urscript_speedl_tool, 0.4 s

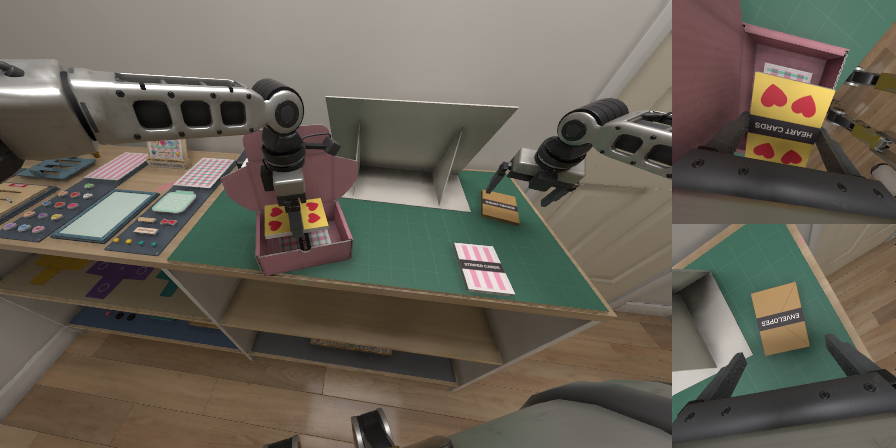R 448 340 443, 14 94 31, 91 1 -42, 110. L -85 316 343, 0 100 1, 22 1 -98, 89. Base. Head -14 45. Camera 435, 0 71 71, 100 0 0

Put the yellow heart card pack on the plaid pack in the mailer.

speedl(in_tool([0.000, 0.000, 0.000, 0.00, 0.00, 0.00]), a=5) # right
rq_move(0) # right
speedl(in_tool([0.013, -0.001, 0.001, 0.00, -0.01, -0.01]), a=5) # left
rq_move(56) # left
set_base([0.000, 0.000, 0.000])
set_head([0.00, 0.00])
